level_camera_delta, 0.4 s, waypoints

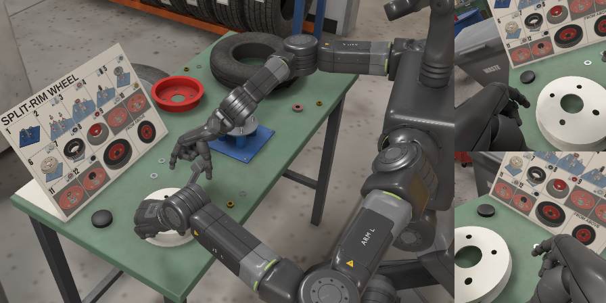R -97 868 912, -11 95 -30, -93 1 37, 62, tips 15 -6 124, 15 99 125, 6 44 74, -10 40 66, -21 39 59. L -146 855 714, 11 95 28, 94 0 -35, 50, tips 15 -2 124, 15 -91 125, 6 -43 74, -10 -40 66, -21 -40 60. Base. Camera 940, 0 66 75, 100 0 0

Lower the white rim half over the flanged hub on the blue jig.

R480507467494497503499t499501500i500500500m500500500r500500500l500501499 L478520518507499497510t500507500i500493500m500500500l499500499 B500500500
